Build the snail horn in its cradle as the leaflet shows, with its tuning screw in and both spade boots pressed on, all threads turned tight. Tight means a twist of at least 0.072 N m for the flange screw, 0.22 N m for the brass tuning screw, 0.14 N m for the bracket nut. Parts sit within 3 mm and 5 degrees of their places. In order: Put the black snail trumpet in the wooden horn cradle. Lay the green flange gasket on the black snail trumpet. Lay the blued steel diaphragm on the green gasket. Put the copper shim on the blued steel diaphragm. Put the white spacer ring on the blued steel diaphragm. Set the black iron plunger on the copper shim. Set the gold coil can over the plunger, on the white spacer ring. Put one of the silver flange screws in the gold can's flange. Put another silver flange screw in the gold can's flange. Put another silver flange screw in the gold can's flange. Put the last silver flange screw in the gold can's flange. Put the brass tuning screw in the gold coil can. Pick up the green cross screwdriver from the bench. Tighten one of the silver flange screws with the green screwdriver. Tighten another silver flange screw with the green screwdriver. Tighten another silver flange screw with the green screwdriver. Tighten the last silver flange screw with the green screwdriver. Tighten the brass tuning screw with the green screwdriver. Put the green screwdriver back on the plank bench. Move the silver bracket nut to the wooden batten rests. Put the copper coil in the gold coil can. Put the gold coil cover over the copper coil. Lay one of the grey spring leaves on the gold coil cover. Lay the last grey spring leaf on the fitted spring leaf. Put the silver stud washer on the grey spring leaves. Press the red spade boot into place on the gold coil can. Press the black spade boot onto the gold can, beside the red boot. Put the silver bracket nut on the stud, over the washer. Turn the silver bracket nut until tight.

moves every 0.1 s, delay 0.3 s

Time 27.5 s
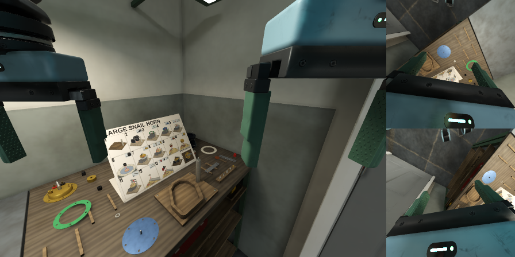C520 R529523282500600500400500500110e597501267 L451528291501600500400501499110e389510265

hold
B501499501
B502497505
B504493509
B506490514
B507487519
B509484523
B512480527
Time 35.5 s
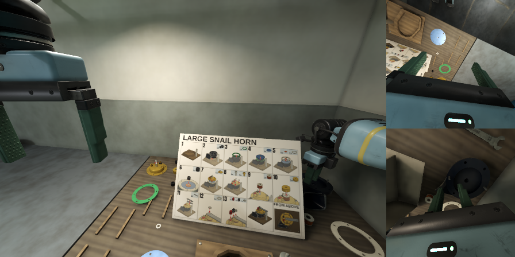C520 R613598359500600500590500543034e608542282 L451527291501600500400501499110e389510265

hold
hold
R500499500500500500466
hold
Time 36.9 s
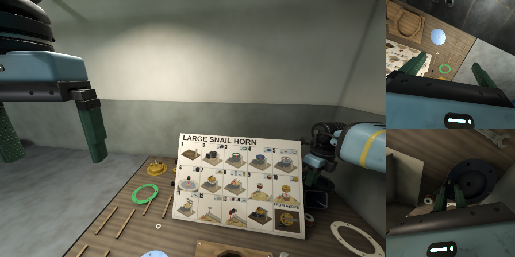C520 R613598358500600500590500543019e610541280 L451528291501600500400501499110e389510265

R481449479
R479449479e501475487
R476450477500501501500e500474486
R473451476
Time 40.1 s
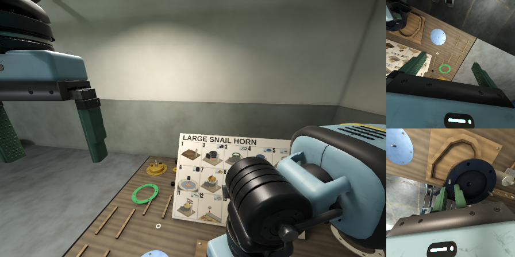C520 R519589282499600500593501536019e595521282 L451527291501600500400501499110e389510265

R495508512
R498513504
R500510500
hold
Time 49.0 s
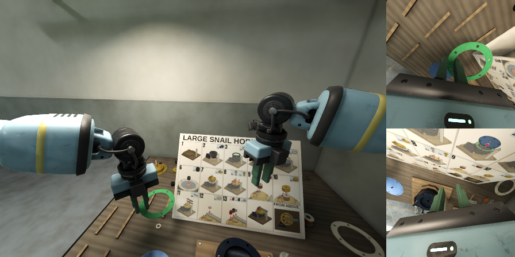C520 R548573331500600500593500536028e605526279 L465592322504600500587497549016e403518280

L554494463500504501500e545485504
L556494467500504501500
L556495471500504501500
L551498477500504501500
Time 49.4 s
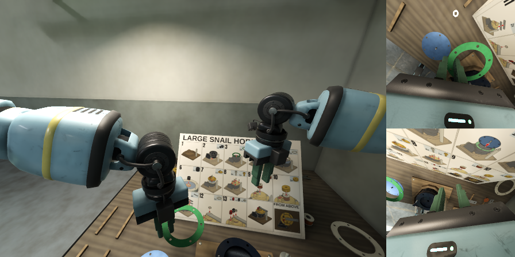C520 R548573331500600500593500536028e605526279 L485589306502600500590498543016e414513281

L542501483501503500500
L524505491
L508507497
R499500500 L499505500
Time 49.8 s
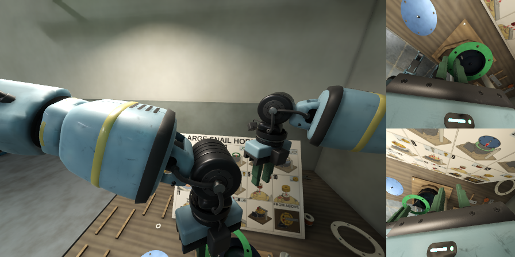C520 R548573331500600500593500536028e604526279 L508587294499600500593501538016e436509282

hold
hold
hold
L500501501
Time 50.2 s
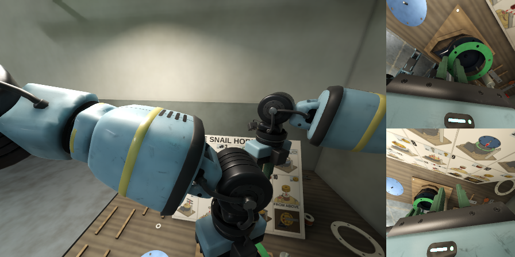C520 R548573331500600500593500536028e605526279 L515589291500600501593500537016e442510283

L499501503499500501500
L499502503
L500504501
L500506500
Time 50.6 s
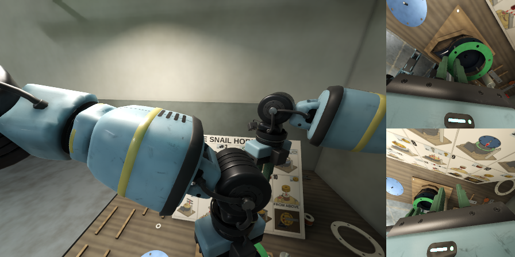C520 R548573331500600500593500536028e605526279 L514590291500600500593500537016e442510283

L500506499
L500506500
L500506500
L500506500
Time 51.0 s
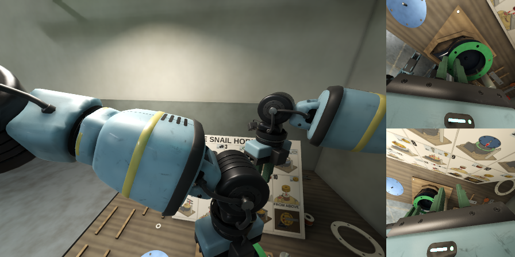C520 R548573331500600500593500536028e605526279 L514591292499600500593501537016e443511284

L500505499
L500505500
L500506500
L500506500
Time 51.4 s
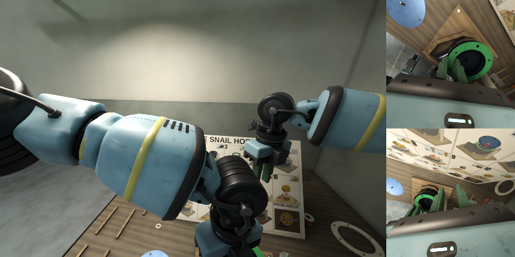C520 R548573331500600500593500536028e605526279 L514594292499600500593501537016e443512284

L500506500
L500504500
L500500500
hold
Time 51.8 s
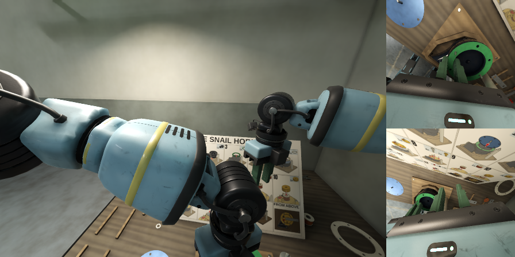C520 R548573331500600500593500536028e605526279 L514596292499600500593501537016e444513285

hold
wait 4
L500500500500500500510
L500499500500500500506
hold
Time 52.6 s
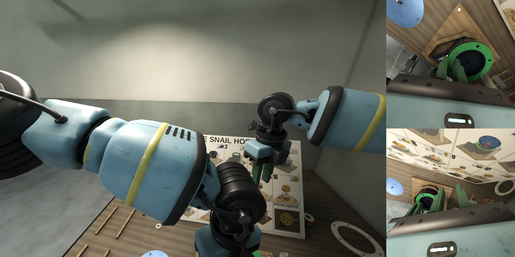C520 R548573331500600500593500536028e605526279 L514597292499600500593501537016e444514285

hold
hold
hold
R508493500 L500492501
R518487500 L496484499
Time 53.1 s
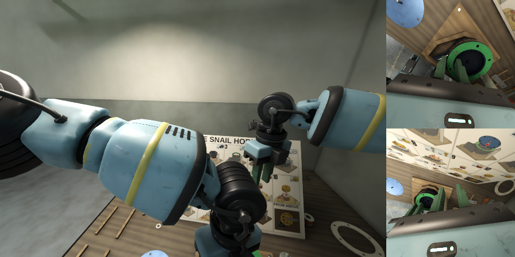C520 R548573331500600500593500536028e605526279 L514596292499600500593501537022e444514285

R529491500 L480483489500499500500
R535500500 L461489480500498500500e459491495
R526507500 L447496485e445500497
R514510501 L441502496500498500500e440505495
R505507501 L442510509500498500500e444509493
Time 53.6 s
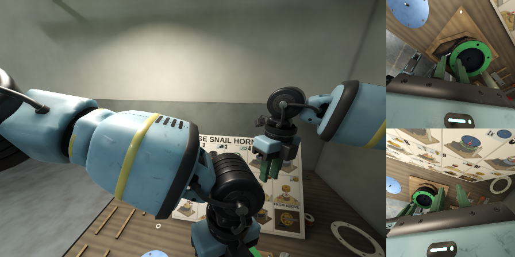C520 R555570331500600500593500536028e608526276 L510591290499600500593501537022e439510283

R501503500 L448517520500498500500e452514494
L460525524e466520499
L472530523500499500500e479519502
L485529516500499500500
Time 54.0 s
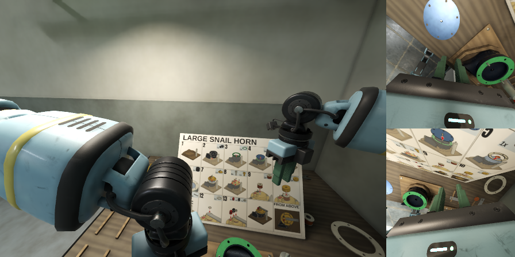C520 R563573331500600500593500536028e614528274 L487592288500600501592500540022e415512280

L494522508
L499512502
hold
L500500500
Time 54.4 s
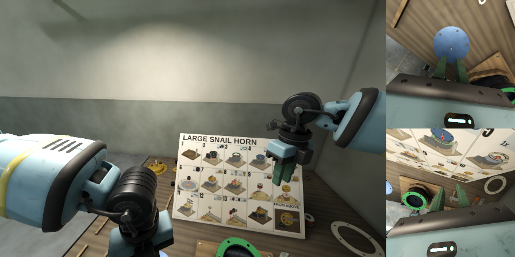C520 R563573331500600500593500536028e614528274 L474603297500600500591500542022e404520281

hold
L500502501
L498509504500506500500
L497516507500511500500
L498518506500509500500
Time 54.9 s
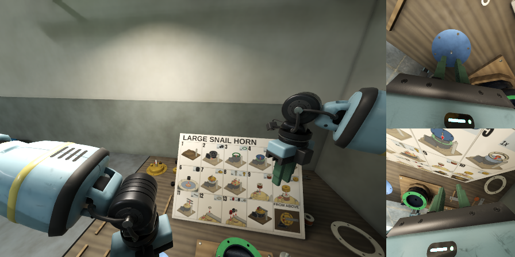C520 R563573331500600500593500536028e613528274 L473607297500600500591500542022e404521282

L499516502
L500512500500501500500
L500508499
L500504500
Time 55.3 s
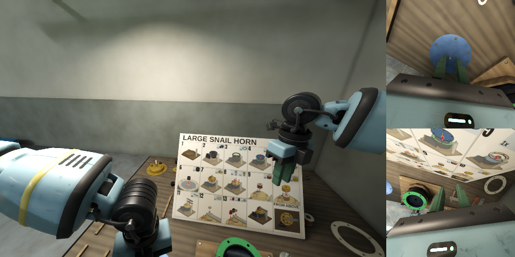C520 R563573331500600500593500536028e613528274 L472612299500600500595500532022e405525283

L500501500
hold
L500499500500500500478
L500500500
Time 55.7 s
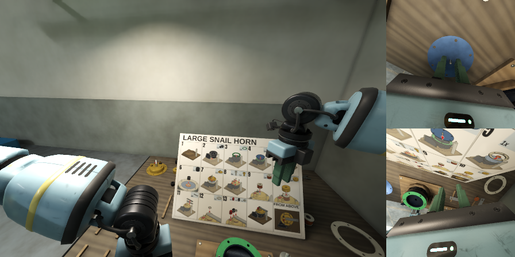C520 R563573331500600500593500536028e613528274 L472616299500600500595500531022e405527285

hold
hold
hold
hold
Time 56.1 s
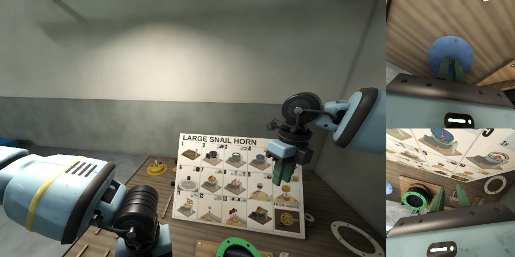C520 R563573331500600500593500536028e613528274 L472616299500600500595500531005e405527285

L500490500
L501478499
L506463493500499500500e501479491
L514455486e506473490
L525456480500499500500e516473493
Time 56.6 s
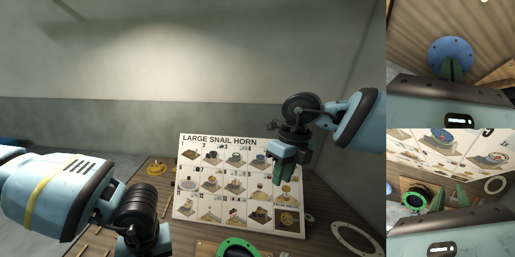C520 R563573331500600500593500536028e613528274 L472613299500600500595500531005e405527284

L534463475500498500500e527476497
L543473475e538480501
L550480477499499500500e547485504
L555487483499498500500e553491505
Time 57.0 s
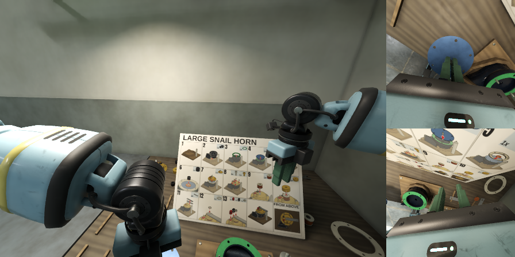C520 R563573331500600500593500536028e613528274 L480595293500600500595500533005e407516281

L557492490e555496504
L559495498500499499500
L557497504500499499500
L548502509500499500500
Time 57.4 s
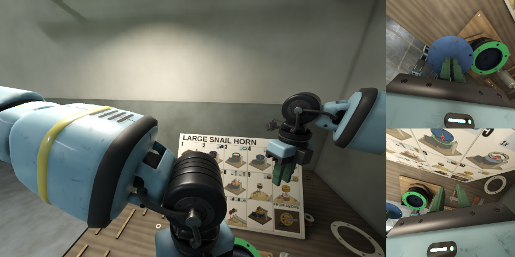C520 R563573331500600500593500536028e613528274 L502587284499600500594501535005e426509282

L537506511501499500500
L520508508
R500500500 L505508503
L499505501500500499500
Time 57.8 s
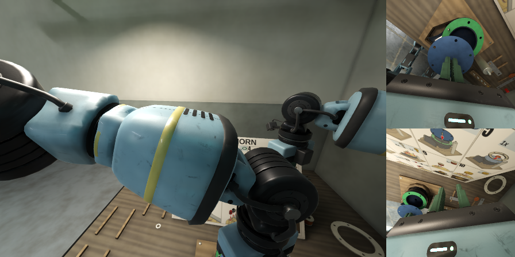C520 R563573331500600500593500536028e613528274 L525587286499600499593501536005e449512283

hold
hold
hold
L496500509
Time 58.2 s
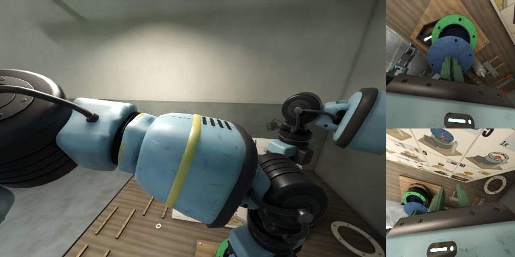C520 R563573331500600500593500536028e614528274 L528590287500600500593500537005e454515283

L493501517
L492501520
L493501518
L496502512
L499504504
